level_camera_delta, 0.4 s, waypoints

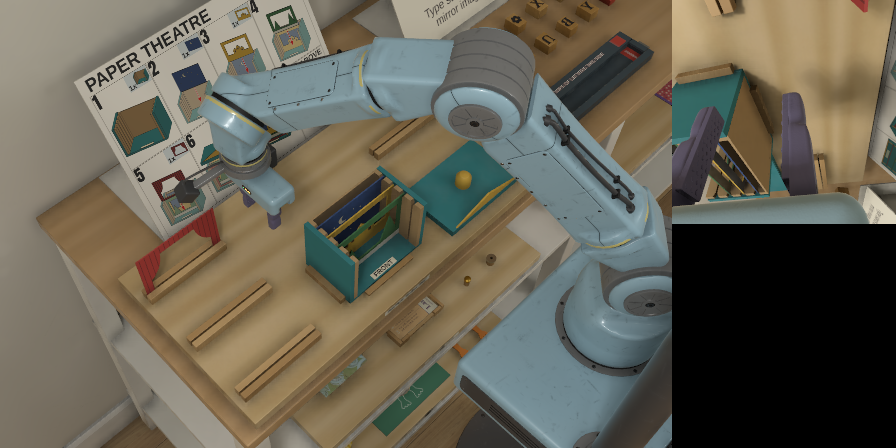R -123 993 733, 1 100 0, -69 1 72, 44. Camera 1156, 0 82 57, 100 0 0

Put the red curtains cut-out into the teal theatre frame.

R386501497500500501500
